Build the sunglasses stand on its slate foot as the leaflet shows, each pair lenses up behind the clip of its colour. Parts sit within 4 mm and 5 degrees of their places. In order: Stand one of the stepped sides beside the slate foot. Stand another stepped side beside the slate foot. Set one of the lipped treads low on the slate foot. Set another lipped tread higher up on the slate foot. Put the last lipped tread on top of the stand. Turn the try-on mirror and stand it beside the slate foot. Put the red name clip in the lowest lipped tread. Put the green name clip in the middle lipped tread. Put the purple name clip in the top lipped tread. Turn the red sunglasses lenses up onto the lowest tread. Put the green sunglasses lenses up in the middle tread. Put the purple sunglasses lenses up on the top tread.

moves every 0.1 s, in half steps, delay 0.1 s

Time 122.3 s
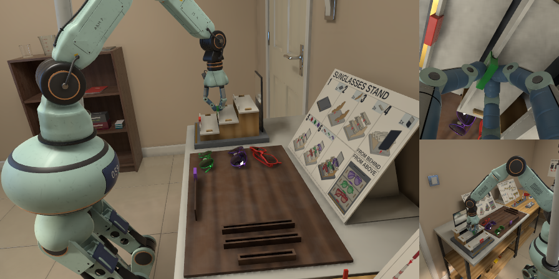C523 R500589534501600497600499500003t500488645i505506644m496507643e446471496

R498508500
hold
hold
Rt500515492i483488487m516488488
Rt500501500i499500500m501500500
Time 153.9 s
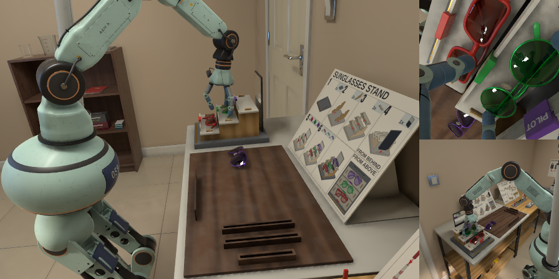C523 R500588535483598495598517507102t500474646i567537645m435537646e452477497

R502506500
hold
hold
Ri506503499m496502500
Ri513508494m488507495
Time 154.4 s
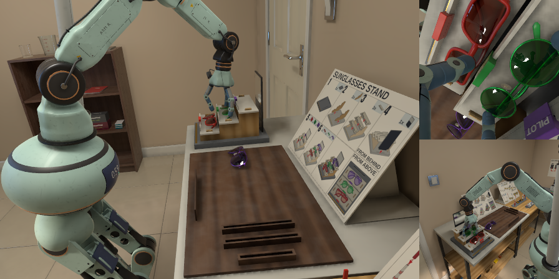C523 R500589535483598495598517507102t500474646i567537645m435536646e452477498

Ri517510491m484510492
Ri513508493m486508493
Ri505504498m494504497
Ri500501501m498502500
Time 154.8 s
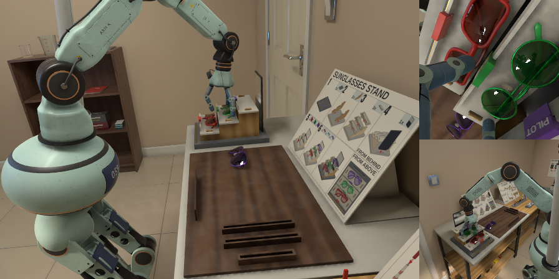C523 R501589535483598495598517507124t500474646i582546639m421545640e452477498

Ri499500502m499501501
hold
Rt500501499
Rt500502499i499500501
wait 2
R500486500
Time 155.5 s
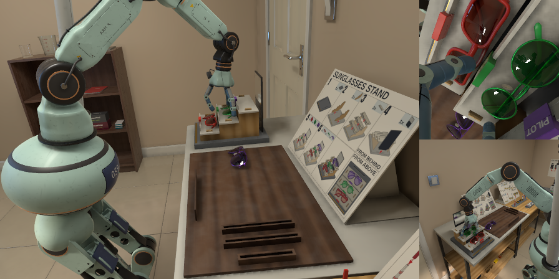C523 R501589535483598495598517507127t500475645i582547640m418547640e452477498

R498466498
R496442496
R489428487
R475432467
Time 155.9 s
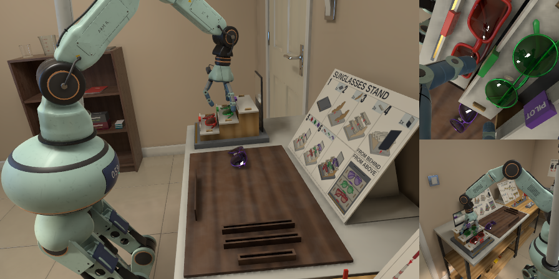C523 R500582534483598495598517507127t500476645i582547640m418547640e450474496

R460446442
R461464411
R471480390498500502500
R488492380
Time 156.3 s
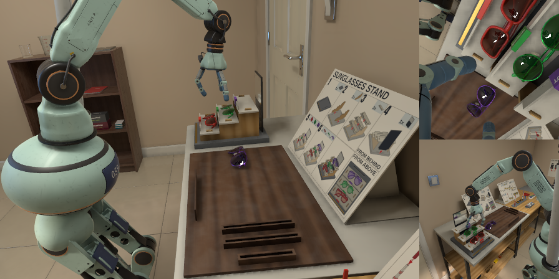C523 R493570522484599495598517507127t500476645i582547640m418547640e441463487

R503502378
R515522379
R520544385498500500500
R528572406
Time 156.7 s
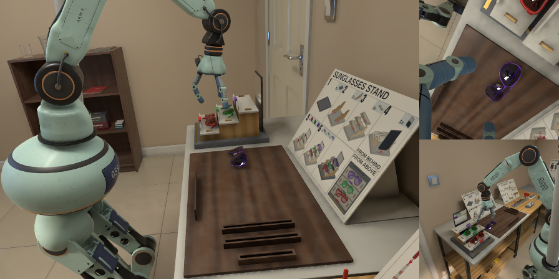C523 R494572493483598495598517507127t500476645i582547640m418547640e439459474

R536592427
R538598448
R532592459
R523570472
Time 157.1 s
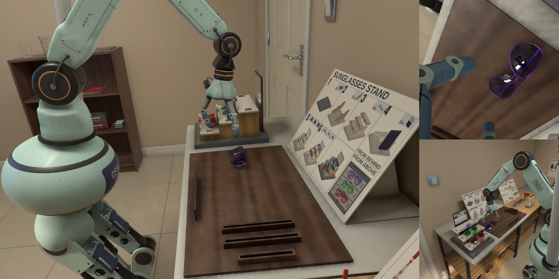C523 R501591479482598495598518507127t500476645i582547640m418547640e453469471

R514542485498500498500
R507520495
hold
hold
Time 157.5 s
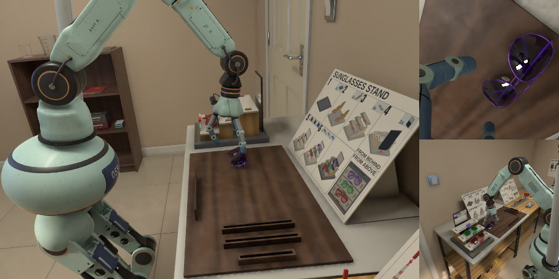C523 R504599476483598494598518506127t500476645i582547640m418547640e456473471

hold
R501512492
R502526484500498500500
R500536484
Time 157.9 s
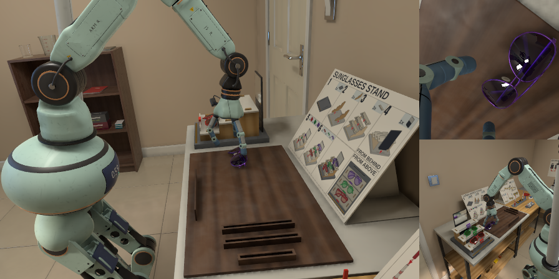C523 R504602474483598494598517507127t500476645i582547640m418547640e458474470

R501540490
R500538496
R500530498
R500516500
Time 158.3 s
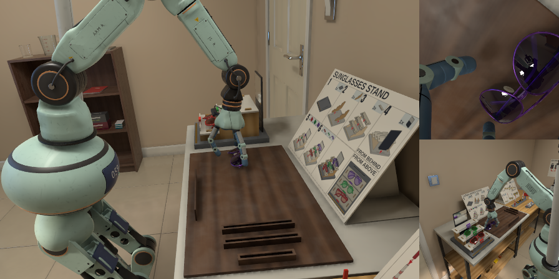C523 R504609473483598494598517507127t500476645i582547640m418547640e461478470

hold
hold
Ri495497503m506497504
Ri491495505m509495505
hold
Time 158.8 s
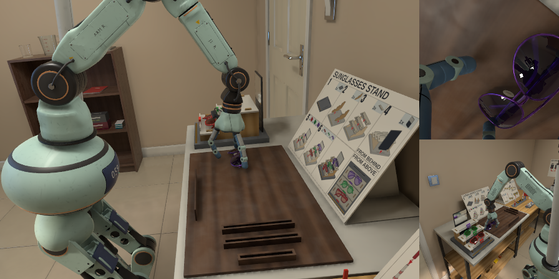C523 R504610473483598494598517507123t500476645i580546642m420546642e462479470

Ri493496504m507496504
Ri490495505m509496504
Ri486494506m512495505
Rt500499500i483493507m515495506
Ri480494507m518496506
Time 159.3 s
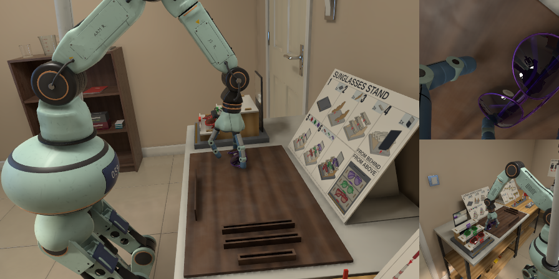C523 R504610473483598494598517507116t500476645i576542645m424541645e462479470

Rt500499501i478495507m520498507
Rt500499501i476497507m522499507
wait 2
R500488500
R500470500
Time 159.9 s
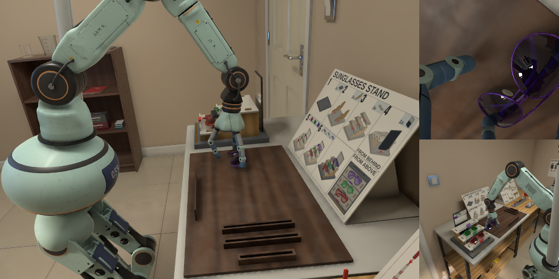C523 R504610473484598494598517507116t500474646i575541645m424542645e462479470

R500442504
R497418514
R490404535
R484400557
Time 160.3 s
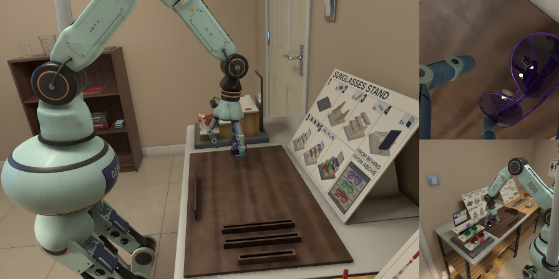C523 R503596475484598494598517507116t500474646i574541646m424543645e453469471

R485402571
R490406579
R504418595
R519438607
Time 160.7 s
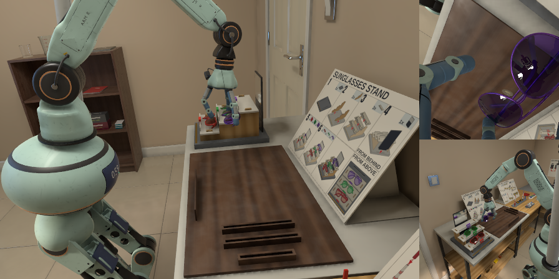C523 R501574491484598493598516507116t500474646i574541646m424543645e443462476

R536462616
R546482619500502502500
R552496620
R552500616
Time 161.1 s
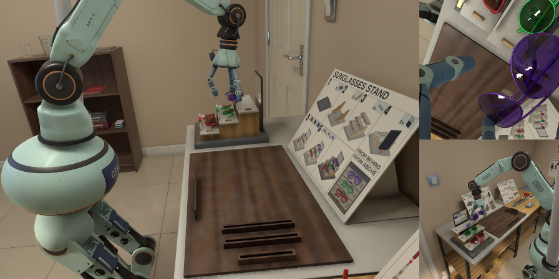C523 R507567512483598493598517507116t500474646i574541646m424543645e447467484

R543506593
R533512570
R520522540
R508528519
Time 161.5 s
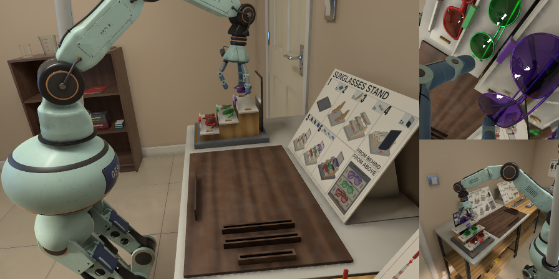C523 R516568533482598493598518506116t500474646i574541646m424543645e455479496

R501520506
hold
hold
hold
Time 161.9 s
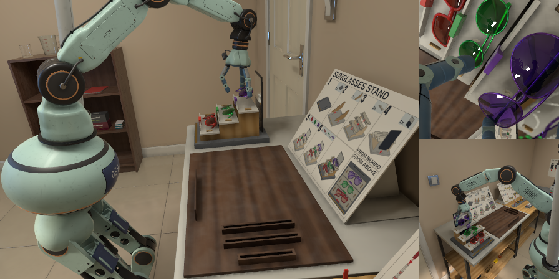C523 R517572536483598493598518506116t500474646i574541646m424543645e457482498

R504504498500504500500
R506508497500506500500
R504514496500506500500
R502518500
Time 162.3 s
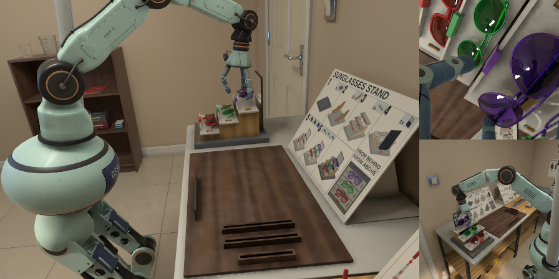C523 R518573535483598494598518503116t500474646i574541646m424543645e457483497

R502522500
R500522500
R498520500
R498516500
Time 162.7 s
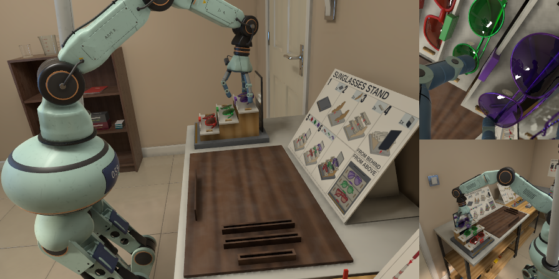C523 R518578535482598494598518503116t500474646i574541646m424543645e459485498

R500514500
R500512500
hold
hold
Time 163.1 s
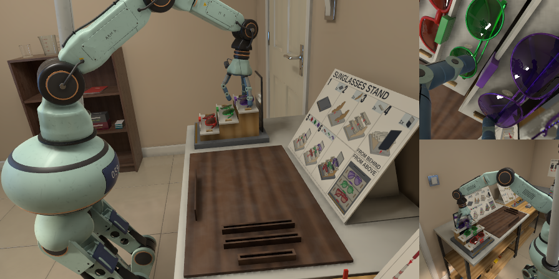C523 R518580535483598494598517503116t500474646i574541646m424543645e459486498

Ri506504496m494503496
Ri517510488m484509488
Ri519511487m482511486
R500502500i518511486m483510486
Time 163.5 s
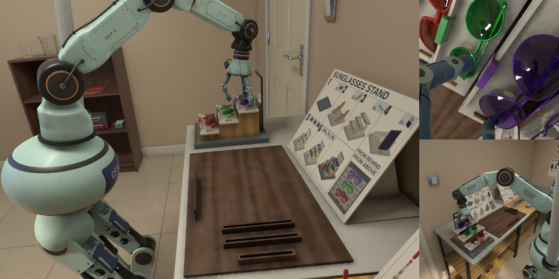C523 R518580535483598494598517503135t500474646i587548637m412550637e459486498

Ri504503496m497502497
Ri497499502m505498504
Rt500501500i495498504
Rt500502499i495498504m505498504
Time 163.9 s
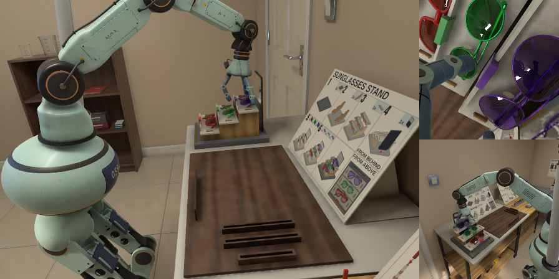C523 R518581535483598494598518503140t500474646i591551634m410552635e459486498

Rt500503498i496499502
hold
hold
hold
R500484500
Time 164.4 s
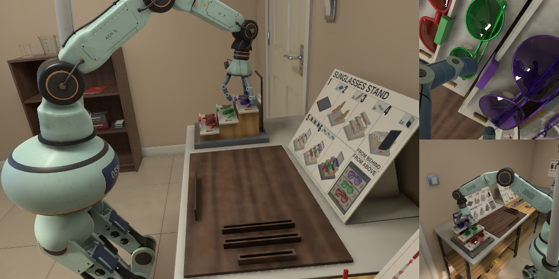C523 R518581535483598494598518503133t500477644i586550637m413551637e459486498

R500466500
R494440499
R486422501t500499500
R460416500
